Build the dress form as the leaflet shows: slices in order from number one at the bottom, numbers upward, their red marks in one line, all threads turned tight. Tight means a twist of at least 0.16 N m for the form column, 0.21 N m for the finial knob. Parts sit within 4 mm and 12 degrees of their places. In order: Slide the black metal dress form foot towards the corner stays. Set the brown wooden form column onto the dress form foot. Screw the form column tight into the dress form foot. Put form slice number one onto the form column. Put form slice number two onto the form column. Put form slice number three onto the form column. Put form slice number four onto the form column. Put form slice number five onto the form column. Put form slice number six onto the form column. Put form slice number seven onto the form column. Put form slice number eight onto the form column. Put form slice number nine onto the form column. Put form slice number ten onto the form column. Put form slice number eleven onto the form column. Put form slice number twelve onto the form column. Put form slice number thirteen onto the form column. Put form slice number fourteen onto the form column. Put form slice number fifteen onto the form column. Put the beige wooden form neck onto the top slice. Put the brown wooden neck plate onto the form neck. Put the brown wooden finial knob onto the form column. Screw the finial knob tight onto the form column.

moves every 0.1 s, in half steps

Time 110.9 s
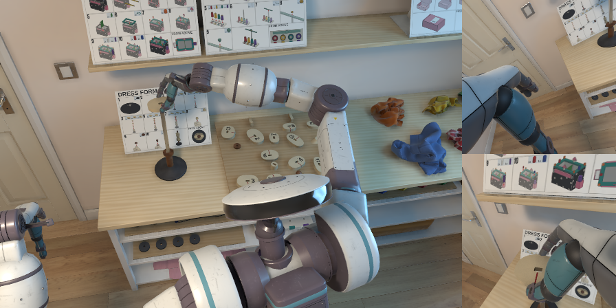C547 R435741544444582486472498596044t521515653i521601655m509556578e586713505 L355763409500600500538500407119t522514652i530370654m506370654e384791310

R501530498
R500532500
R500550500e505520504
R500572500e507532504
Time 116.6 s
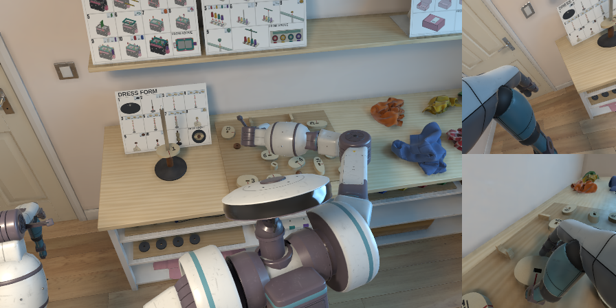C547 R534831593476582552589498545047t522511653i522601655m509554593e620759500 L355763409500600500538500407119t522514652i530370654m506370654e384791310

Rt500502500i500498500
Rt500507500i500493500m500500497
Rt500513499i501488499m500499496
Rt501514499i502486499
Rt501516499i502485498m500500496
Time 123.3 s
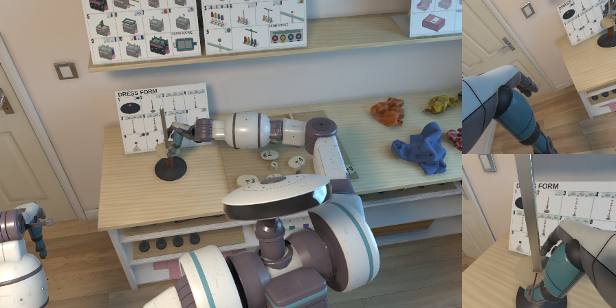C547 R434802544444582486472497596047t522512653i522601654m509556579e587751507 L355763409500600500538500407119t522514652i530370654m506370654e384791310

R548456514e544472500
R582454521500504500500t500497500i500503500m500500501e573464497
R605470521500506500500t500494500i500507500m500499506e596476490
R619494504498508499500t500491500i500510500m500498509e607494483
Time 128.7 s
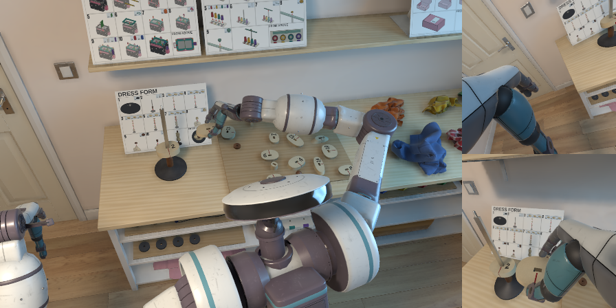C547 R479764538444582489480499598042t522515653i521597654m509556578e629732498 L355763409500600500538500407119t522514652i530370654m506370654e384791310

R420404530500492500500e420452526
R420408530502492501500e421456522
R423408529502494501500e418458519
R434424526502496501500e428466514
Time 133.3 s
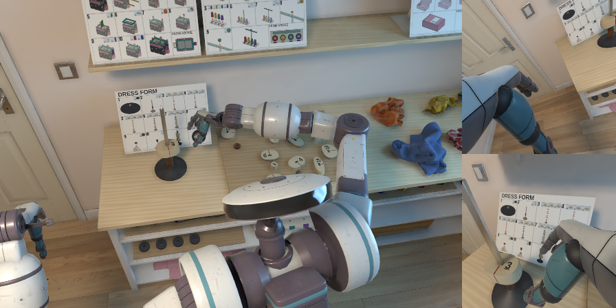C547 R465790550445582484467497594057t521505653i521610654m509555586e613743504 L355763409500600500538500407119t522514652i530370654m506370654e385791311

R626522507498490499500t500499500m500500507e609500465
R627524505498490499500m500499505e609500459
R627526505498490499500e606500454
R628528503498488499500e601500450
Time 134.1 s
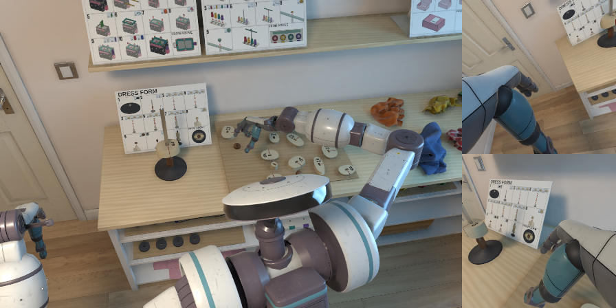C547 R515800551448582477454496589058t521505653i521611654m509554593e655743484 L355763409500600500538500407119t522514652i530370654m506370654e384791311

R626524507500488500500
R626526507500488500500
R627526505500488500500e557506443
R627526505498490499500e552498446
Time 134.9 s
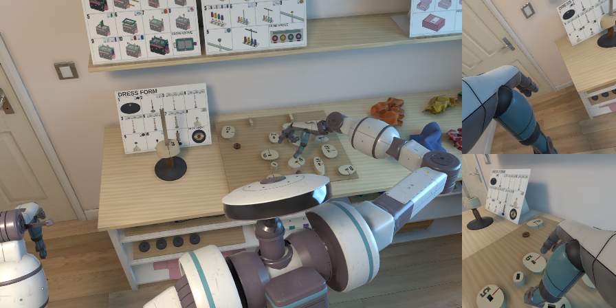C547 R572812553452582470442495581058t521505653i521611654m509554593e678746460 L355763409500600500538500407119t522514652i530370654m506370654e384791311

R619532504
R585548503498496499500
R547558503
R518544502498498499500
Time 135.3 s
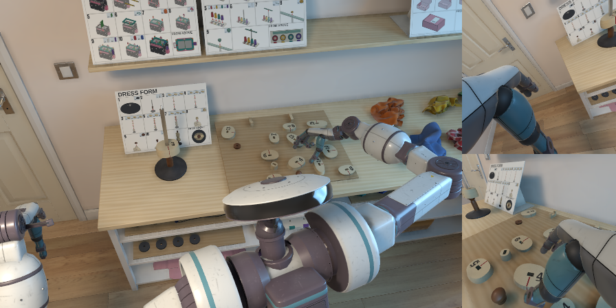C547 R587821554452582468440495580058t521505653i521611654m509554593e681747456 L355763409500600500538500407119t522514652i530370654m506370654e384791310

hold
hold
R499500497
hold
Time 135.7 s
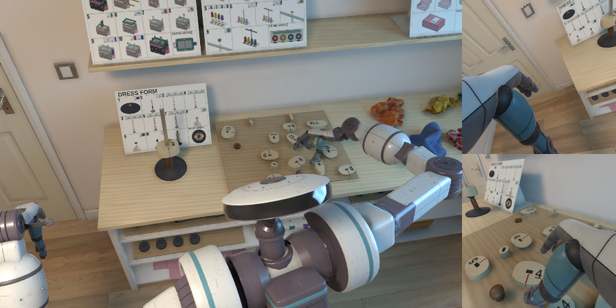C547 R588822554452582468439496579058t521505653i521611654m509554593e681748456 L355763409500600500538500407119t522514652i530370654m506370654e384791311

hold
hold
R497500501
hold
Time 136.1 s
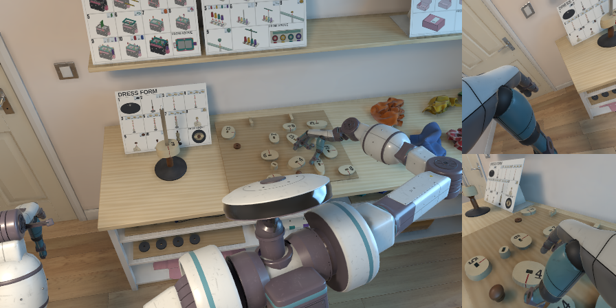C547 R587822554452582468439496579058t521505653i521611654m509554593e681748456 L355763409500600500538500407119t522514652i530370654m506370654e384791311

hold
hold
R485516493500498500500t500503500i500496500e496498505
R470532488t500504500i500495500
R466538489500498500500t500504500i500494500
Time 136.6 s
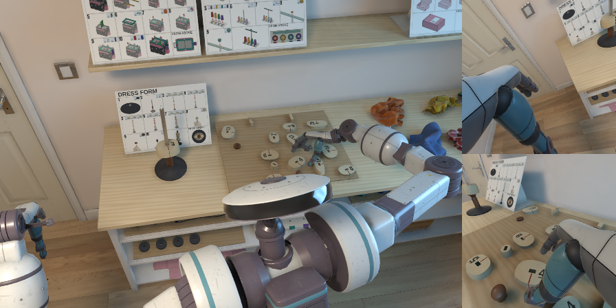C547 R584825552453582467439496579054t522507653i521607654m509554593e680748458 L355763409500600500538500407119t522514652i530370654m506370654e384791310

R475534492t500504500i501494500
R487524496t500504500i501495500
R497514497t500504500i500495500
R501506498t500504500i500495500
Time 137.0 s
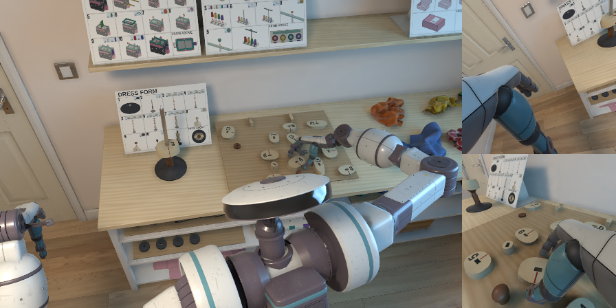C547 R581831551453582467438496579047t522511653i522602654m509554593e679750459 L355763409500600500538500407119t522514652i530370654m506370654e384791311

R500502500t500504500i500495500
Rt500504500i500495500
Rt499504500i500495500
Rt499504500i500495500
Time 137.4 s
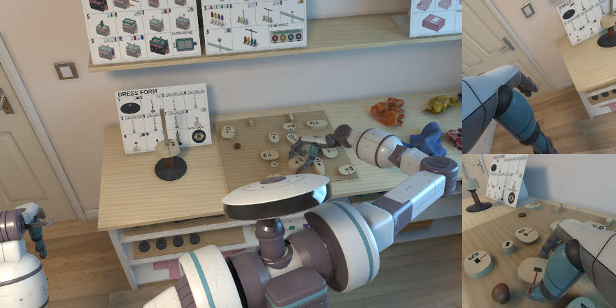C547 R581831551453582467438496579040t522515654i522595655m509554593e679750459 L355763409500600500538500407119t522514652i530370654m506370654e384791311

Rt499500500i500501500
Rt500506499i501495499m500500499
Rt500512499i501489499m500499496
Rt501517498i502484498
R500500500m500500496
Rt501518498i502483497m500500496
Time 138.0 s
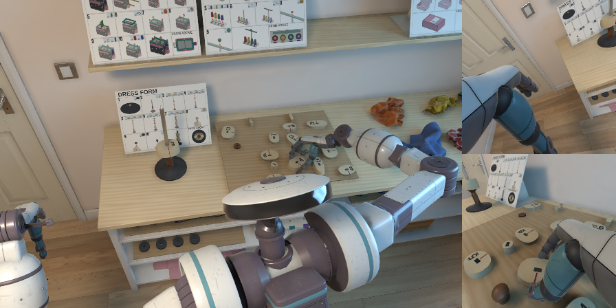C547 R581831551453582467438496579036t522517653i522593655m509554589e679750459 L355763409500600500538500407119t522514652i530370654m506370654e384791311

R500500500m500500496
R500498500m500500496
R500496500t501518498m500500496
R500494500
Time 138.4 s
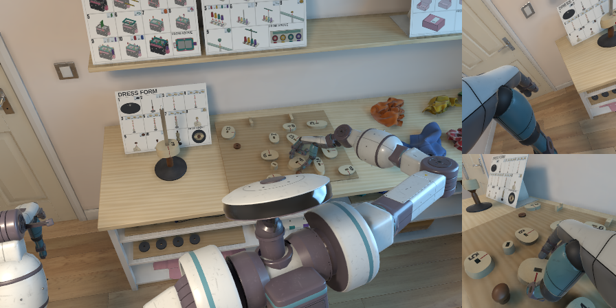C547 R581831551453582467438496579036t522517653i522593654m509554584e679750459 L355763409500600500538500407119t522514652i530370654m506370654e384791311

R500494500m500500496
R500490500
R500486500
R500482500m500502498
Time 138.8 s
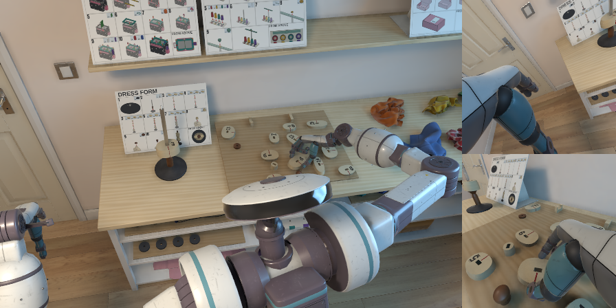C547 R581829551453582467438496579036t522517653i522593654m509554580e679749458 L355763409500600500538500407119t522514652i530370654m506370654e384791311

R498486499
hold
hold
hold
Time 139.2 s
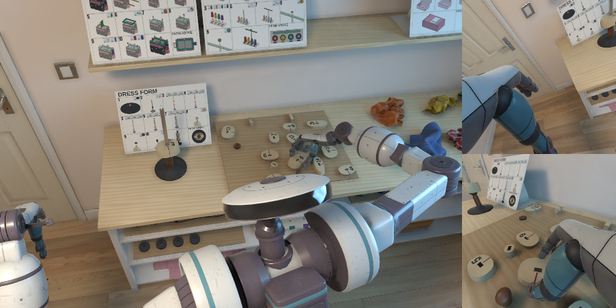C547 R581827551453582467438496579037t522517653i522593654m509556578e679749458 L355763409500600500538500407119t522514652i530370654m506370654e384791310

R496466501
R487430502
R462412500502502501500
R432418496500504500500e494480511
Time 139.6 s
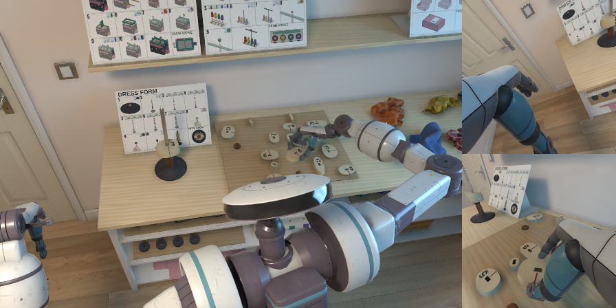C547 R575814551452582468439495579037t522517653i522593654m509556578e680747457 L355763409500600500538500407119t522514652i530370654m506370654e384791311

R408426497500504500500
R399430500500506500500
R397436499500508500500
R396434497500508500500
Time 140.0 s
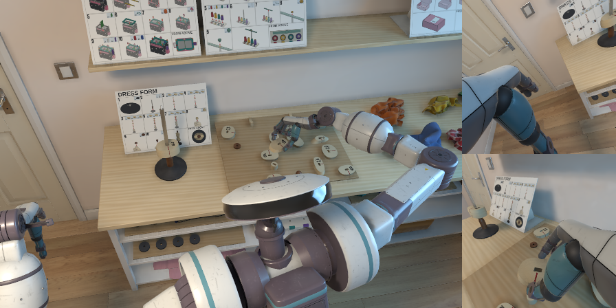C547 R554799551451582470443496582037t522517653i522593654m509556578e676744463 L355763409500600500538500407119t522514652i530370654m506370654e384791311

R396434495500508500500e464482543
R396434497502510501500
R396434497502510501500
R396434497499510502500
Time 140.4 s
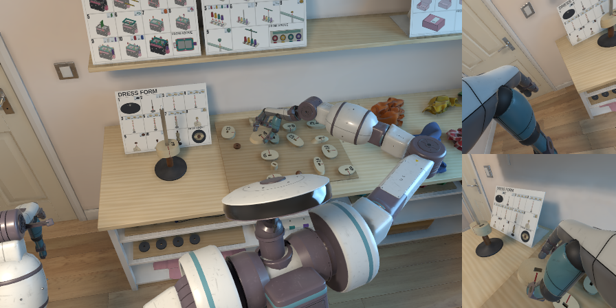C547 R532785550449582473448496586037t522517653i522593654m509556578e668741473 L355763409500600500538500407119t522514652i530370654m506370654e384791311

R396432497499510502500
R396434497502510501500e438474553
R396434497502510501500e437468550
R396434497502510501500e433468549
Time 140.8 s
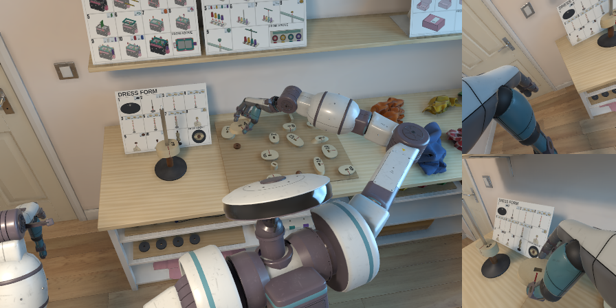C547 R510771549447582477455496589037t522517653i522593654m509556578e655736483 L355763409500600500538500407119t522514652i530370654m506370654e384791311

R396434497500510500500e426468549
R396436497500510500500e423470548
R396434497500510500500e420466545
R396436495502510501500e412462542
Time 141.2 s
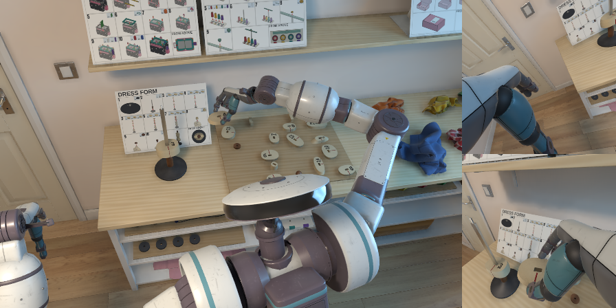C547 R489758549446582480461497592037t522517653i522593654m509556578e639729494 L355763409500600500538500407119t522514652i530370654m506370654e384791311

R396430497502510501500
R396434497502508501500
R396436497502508501500e401462530
R398438495501508498500e401456524
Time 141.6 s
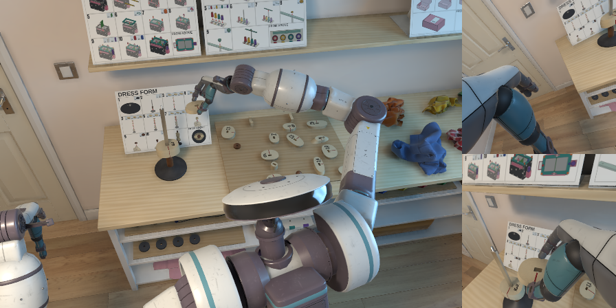C547 R469746548445582483466496594037t522517653i522593654m509556578e619721501 L355763409500600500538500407119t522514652i530370654m506370654e384791310

R413442496e412460517
R432458496502504501500e431470511
R462474500
R487490500t502518498
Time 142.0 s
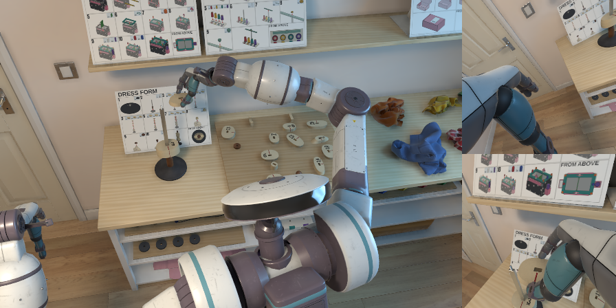C547 R454736547445582485468496595037t522517653i522593654m509556578e605714504 L355763409500600500538500407119t522514652i530370654m506370654e384791311

hold
hold
hold
hold
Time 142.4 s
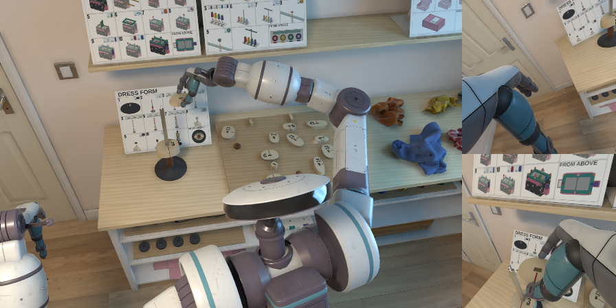C547 R455736548444582485469496595037t522517653i522593654m509556578e605714504 L355763409500600500538500407119t522514652i530370654m506370654e384791311

hold
R500498500
hold
hold
hold
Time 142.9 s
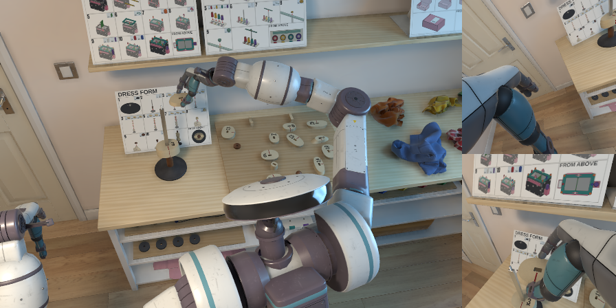C547 R454736548444582485469496595037t522517653i522593654m509556578e604714504 L355763409500600500538500407119t522514652i530370654m506370654e384791311

R471500492
R441500487
R421502484e432490507
R421504484502500501500
